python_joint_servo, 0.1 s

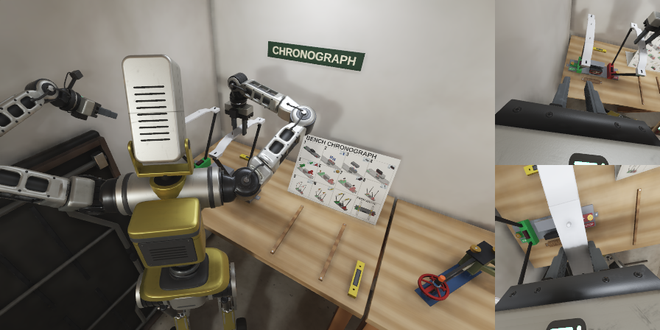R joints 125 50 -99 99 -65 104 91, 412 -237 349, 0 0 -100, -65 -76 0, 39. L joints 31 139 1 119 -15 52 153, 343 230 492, 59 -49 -64, -65 -76 -2, 28. Torso joints 431. Base. Camera -526 -168 886, 79 -8 -61, -11 -99 -1
right.servo_j([2.186, 0.876, -1.736, 1.733, -1.135, 1.812, 1.586])
right.gripper.move(0.039)
left.servo_j([0.542, 2.423, 0.025, 2.079, -0.257, 0.907, 2.674])
left.gripper.move(0.028)
torso.move(0.431)
base.move(0.000, 0.000, 0.000)

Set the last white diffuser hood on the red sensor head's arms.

right.servo_j([2.178, 0.883, -1.737, 1.751, -1.135, 1.801, 1.595])
right.gripper.move(0.033)
